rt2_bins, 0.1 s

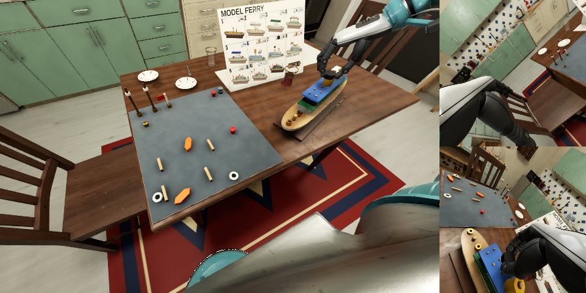R 462 -519 194, -1 2 -100, 78 63 0, 23, tips 16 26 124, 23 64 126, 6 65 125. L 417 380 400, 0 0 -100, -100 0 0, 96, tips 15 12 123, 21 -106 124, 4 -106 125. Base. Head -26 54. Camera 203 -32 439, 52 -25 -81, -43 -90 0

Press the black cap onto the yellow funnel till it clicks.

0 133 115 134 126 127 117 232 128 128 128 128 128 128 128 128 128 128 128 128 128 128 128 0 128 128 128 128 128 128 128 128 128 128 128 128 128 128
